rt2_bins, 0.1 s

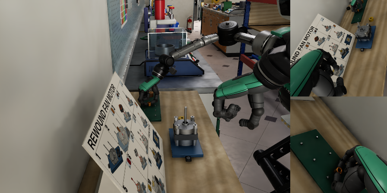R 592 -299 871, -3 7 -100, 93 38 -1, 3, tips 18 33 106, 18 59 108, 7 43 69, -9 40 61, -20 40 55. L 402 285 1091, 1 -1 -100, -71 71 -2, 8, tips 18 -30 106, 18 -64 108, 6 -43 74, -10 -40 66, -21 -39 59. Base. Camera 573 762 1363, 3 -92 -39, -100 -2 -3

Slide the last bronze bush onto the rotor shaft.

0 128 128 128 128 128 128 255 128 128 128 128 128 128 128 128 128 128 128 128 128 128 127 128 128 128 128 128 128 232 128 128 128 128 128 128 128 128 128 128 128 128 128 128 128 128 128 128
